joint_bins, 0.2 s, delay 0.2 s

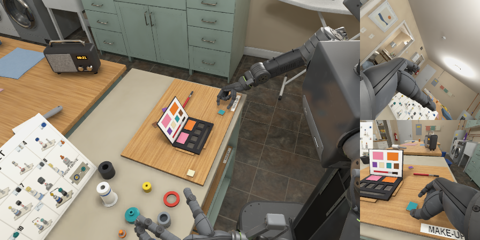R joints -57 49 22 124 42 -19 61, 334 -349 49, 31 56 -77, 87 -49 0, 22, tips 13 15 105, 13 63 105, 5 37 62, -8 33 56, -18 33 50. L joints 3 31 29 138 49 -42 80, 470 306 451, 69 -72 10, -67 -68 -29, 81, tips 13 10 103, 18 -89 104, 3 -89 105, -11 -90 102, -24 -88 86. Torso joints 805. Base. Camera 403 485 862, 11 -67 -73, -99 -8 -7

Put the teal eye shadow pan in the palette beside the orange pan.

133 126 122 124 125 128 127 65 128 128 128 128 128 128 128 128 128 128 128 128 128 128 128 128 128 128 128 128 128 128 255 128 128 128 128 128 128 128 128 128 128 128 128 128 128 128 128 128 128 128
